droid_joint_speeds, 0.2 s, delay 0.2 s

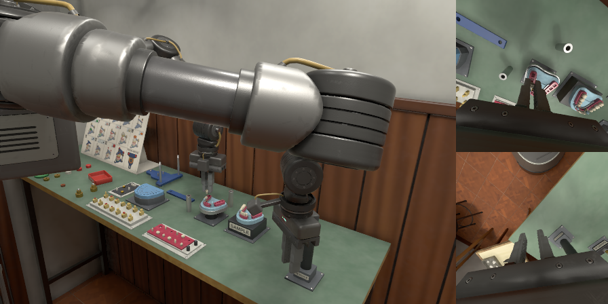R joints 81 36 -103 98 -72 -9 159, 503 -268 138, 0 1 -100, 15 99 1, 23. L joints 85 22 -121 90 -57 -4 20, 517 202 96, 0 0 -100, 67 -74 0, 9. Torso joints 918. Base. Camera 115 -726 587, 43 84 -34, 89 -45 2

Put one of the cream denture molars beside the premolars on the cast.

[0.00, 0.00, 0.00, -0.01, 0.00, 0.00, -0.01, 0.79, -0.11, -0.05, -0.01, -0.15, 0.06, -0.02, -0.04, 1.00, 0.000, 0.000, 0.000, 0.00]
